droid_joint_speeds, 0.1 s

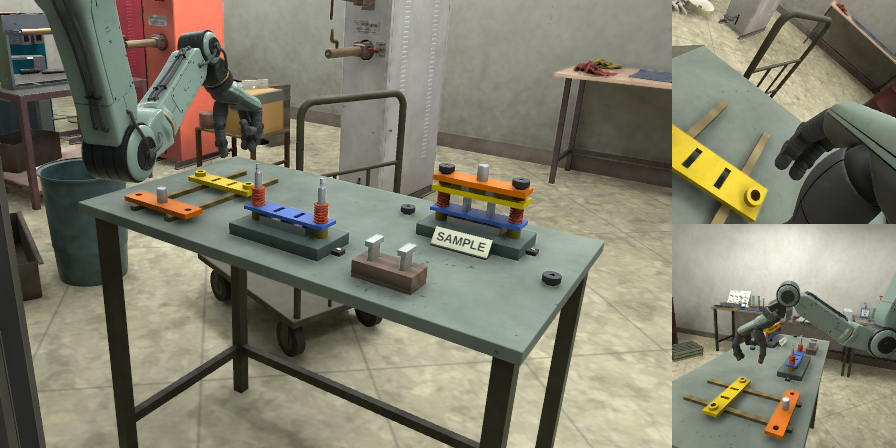R joints -62 9 111 -13 -85 17, 353 460 134, 1 -1 -100, 74 67 0, 62, tips 19 16 149, 31 97 150, 8 97 150, -13 48 80. Torso joints 708. Base. Camera 218 -998 507, 24 90 -36, 97 -24 4

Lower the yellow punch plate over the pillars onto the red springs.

[-0.29, 0.22, -0.63, -0.15, 0.33, 0.33, 0.46, 0.000, 0.000, 0.000, 0.000, 0.000, 0.000, 0.000, 0.000, 0.000, 0.000, 0.000, 0.000, 0.000, 0.000, 0.000, 0.00]
